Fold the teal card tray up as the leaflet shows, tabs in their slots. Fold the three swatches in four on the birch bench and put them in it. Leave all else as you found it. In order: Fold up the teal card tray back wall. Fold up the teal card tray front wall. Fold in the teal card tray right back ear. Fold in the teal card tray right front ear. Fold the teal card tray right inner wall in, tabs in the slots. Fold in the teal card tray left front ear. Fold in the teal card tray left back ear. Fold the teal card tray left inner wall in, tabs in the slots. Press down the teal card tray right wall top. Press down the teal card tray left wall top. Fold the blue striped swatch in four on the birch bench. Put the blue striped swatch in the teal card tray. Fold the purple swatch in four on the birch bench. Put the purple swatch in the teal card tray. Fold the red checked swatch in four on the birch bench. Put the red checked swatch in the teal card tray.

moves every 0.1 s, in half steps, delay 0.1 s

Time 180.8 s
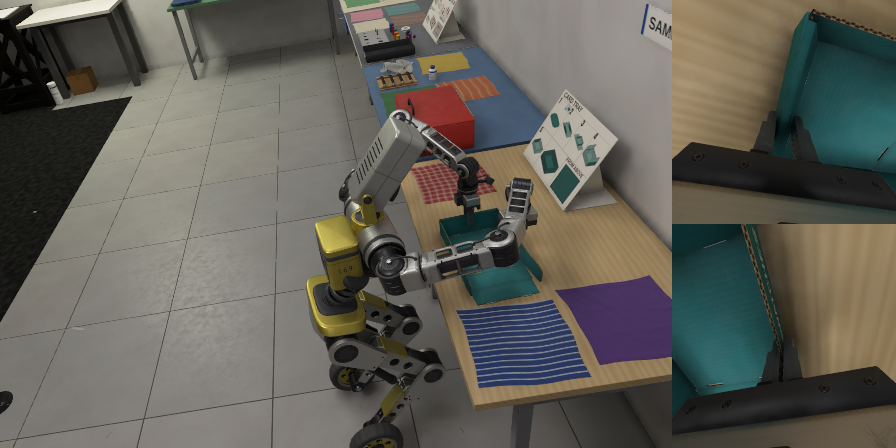C537 R605798587495600500599505512002e577744522 L575797620501600495513495401020e527718672

L499512514510500503490
L497514513509498502490
L497516513508498503500
hold
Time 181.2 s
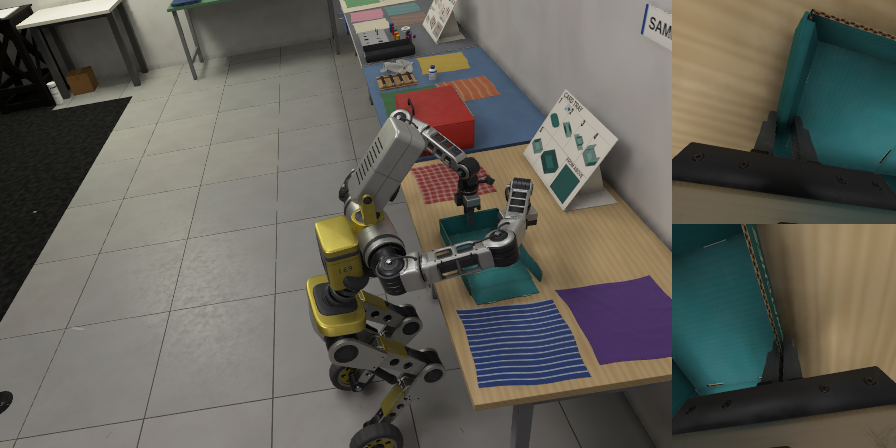C537 R605798587495600500599505512002e577744522 L575796620502600497512496401020e527718672

L498518512
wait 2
L497514510
L498508509
L498504509506498502500
L498498509503498502500
L498496509
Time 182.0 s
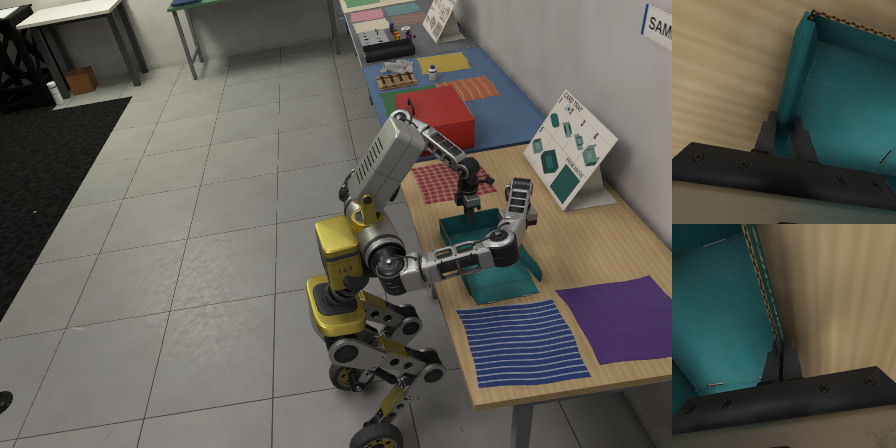C537 R605798587495600500599505512002e577744522 L575796621502600496512496401019e527718672

L498494506502498501500
hold
hold
R504508495498502499500
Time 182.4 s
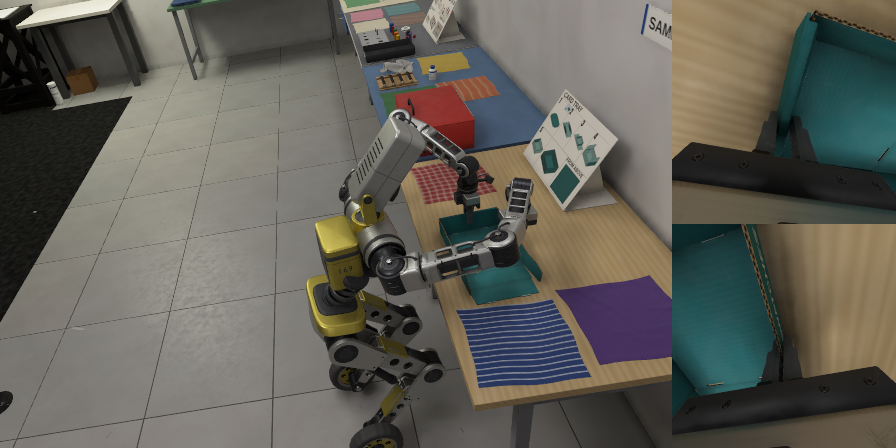C537 R605798587495600501599505512002e577744522 L575796621501600496513495401018e527718673

hold
L500498503503500502510
L500502500506500502507
L501506496509500502505
L500512497512498502500
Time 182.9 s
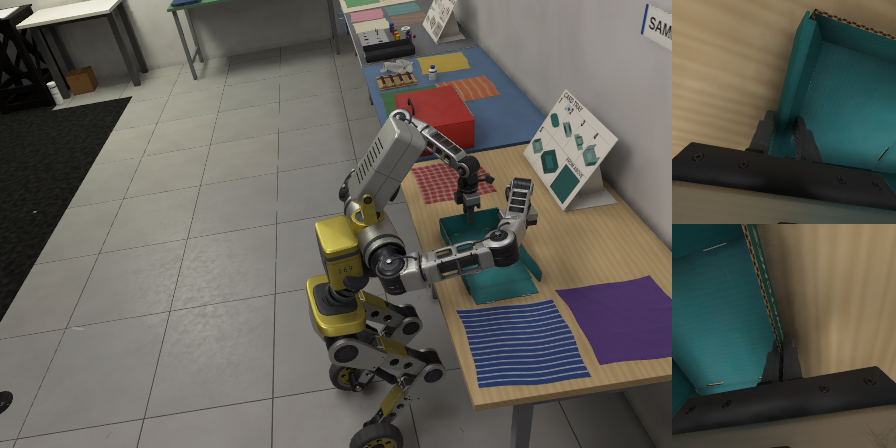C537 R605798587495600500599505511002e577744522 L575796621501600498512497401026e528718671

L501520498509498502505
L501524498507500501500
L502522497507500501500
L500514497
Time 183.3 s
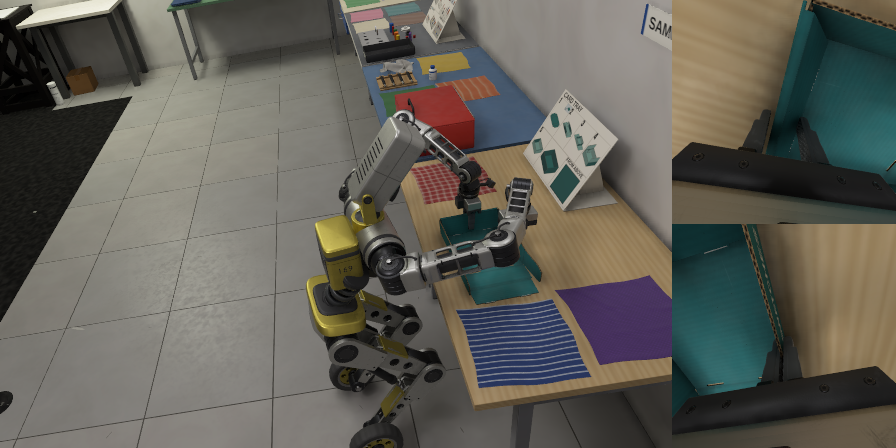C537 R605798587495600500599505511002e577744522 L575799620500600504513503401037e530718667

L500506500
L500502500502500501500
hold
L502502501
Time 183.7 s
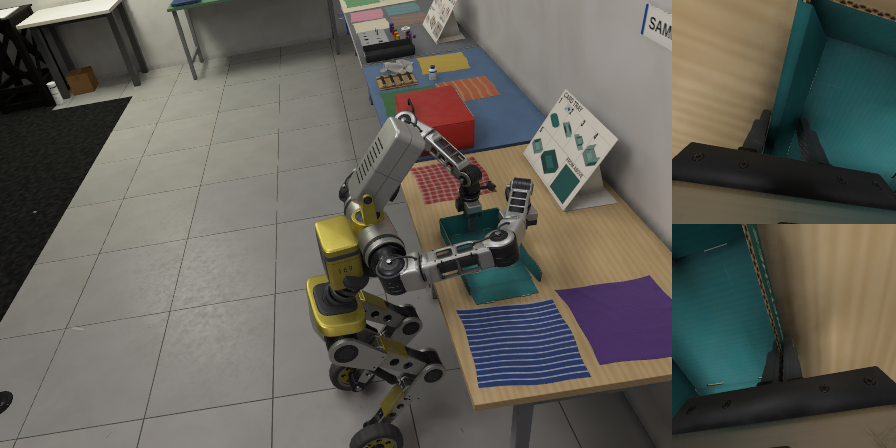C537 R605798587495600500599505511002e577744522 L575800620500600505513505401037e531718666

L502502501500500500497
L502502501500500500496
R501506498 L500502500500500500495
L500500500497500500500
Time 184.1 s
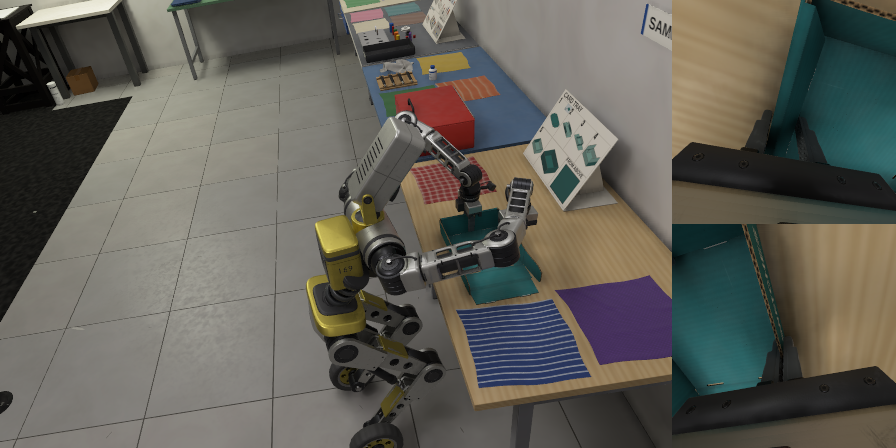C537 R605798587495600500599505511002e577744522 L575800620500600505513505401030e531718667

L502500501497500500493
L501500506497500500500
L501500506497500500490
L499498507
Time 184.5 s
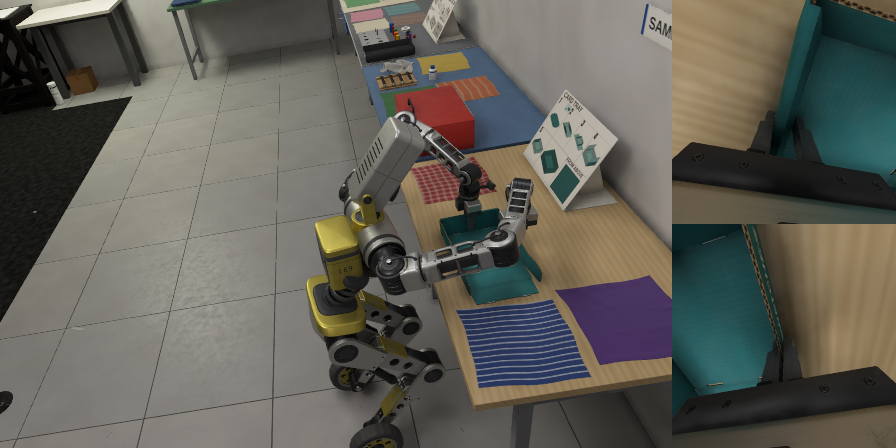C537 R605798587495600500599505511002e577744522 L575800620500600501512501401023e530719670

L499500507500498500490
L499500507502498501490
L499500507503500500492
hold
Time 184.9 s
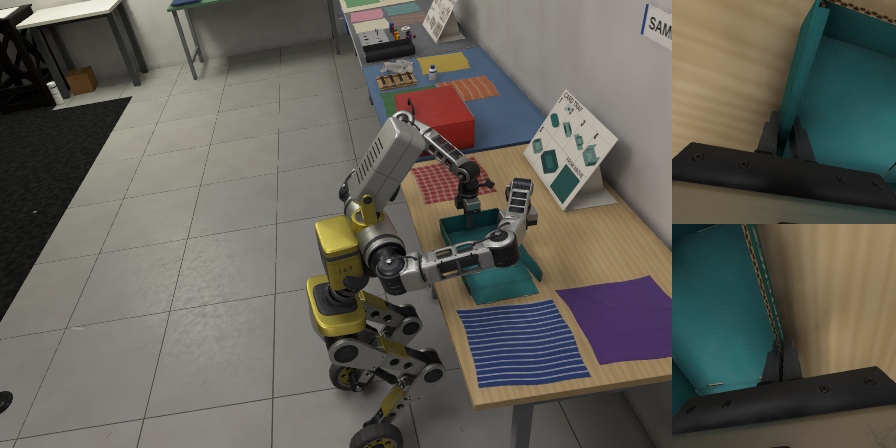C537 R605798587496600500599504511002e577744522 L575800621500600498512498401013e529719672

L500502503503498502496
L500502500503498502495
L500502500502498501495
hold
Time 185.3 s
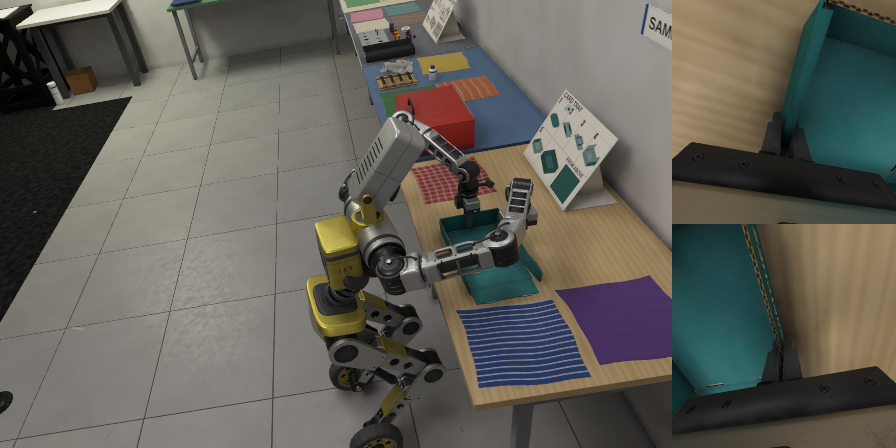C537 R605798587496600500599504511002e577744522 L575800622500600500512500401008e529719671

hold
L500504500500498500506
L500506500
L500510500e504498495
L500514500e504498495
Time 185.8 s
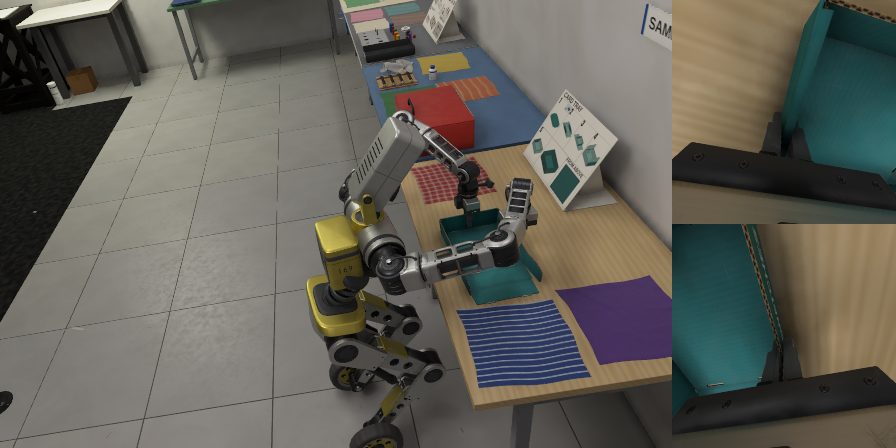C537 R605798587496600500599504511002e577744522 L575800622501600500512500401009e529719671

L500518500
L500522500
L500524500
L500526500
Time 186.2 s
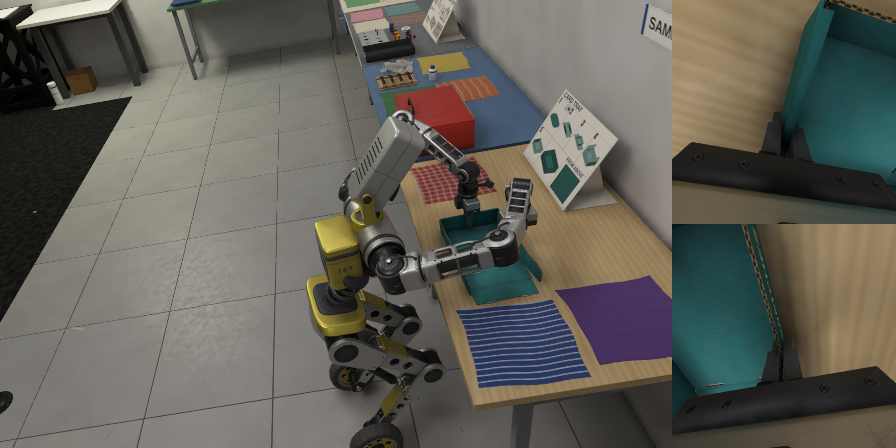C537 R605798587496600500599504511002e577744522 L575800622501600500513500401009e529718670

hold
hold
L500526500499500502507
hold
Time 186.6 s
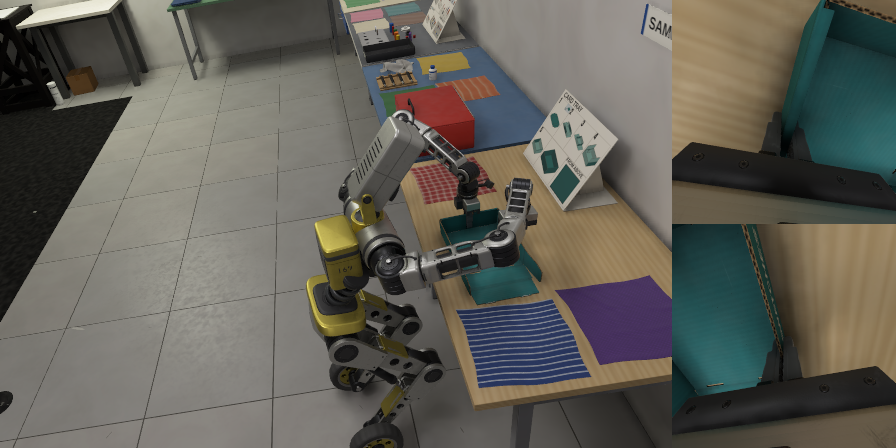C537 R605798587496600500599504511002e577744522 L575801622501600500512500401010e529718670

L500528500499498502507
L500528500
L500530500
hold
L500530500500500503500
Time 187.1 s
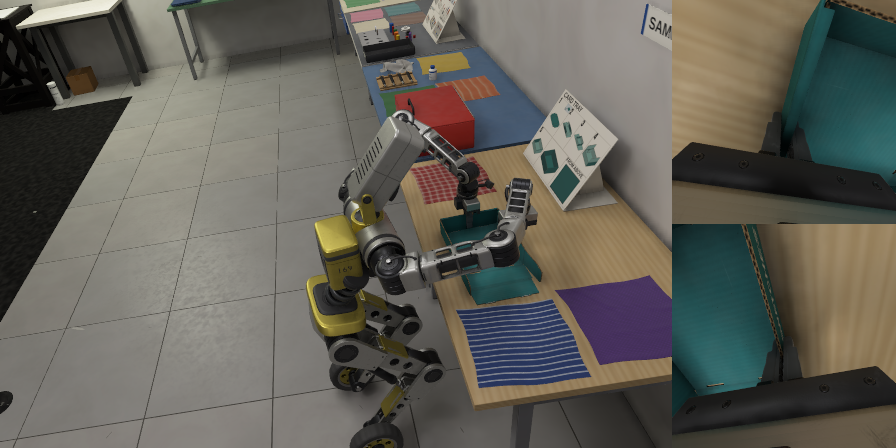C537 R605798587496600500599504511002e577744522 L575801622501600500513500401010e529719671

hold
hold
hold
R502504501499500502511 L500512500499498502490
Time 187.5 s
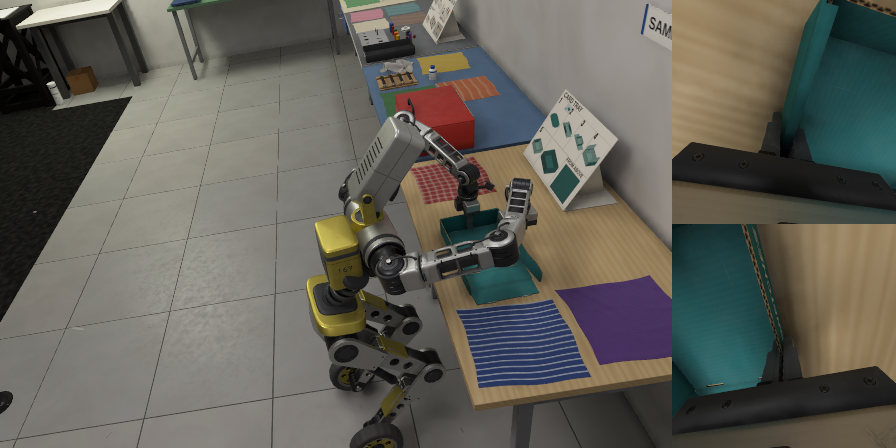C537 R605798587496600500599504511002e577744522 L575802622501600500512500401010e530719670

R502498501500500500516 L500508500
R500484500 L500506500
R500468500
R500456500
